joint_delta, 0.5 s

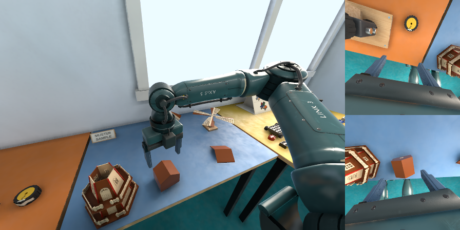R joints 114 37 -102 118 -71 83 -111, 368 -111 140, 0 0 -100, 15 -99 0, 95. L joints 124 74 -109 112 104 -99 38, 384 358 171, 0 -1 -100, 1 -100 1, 84. Torso joints 257. Base. Camera 113 -35 450, 80 -33 -50, -38 -92 0

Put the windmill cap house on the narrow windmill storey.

R478508484513469482508500 L500500500500500500500500
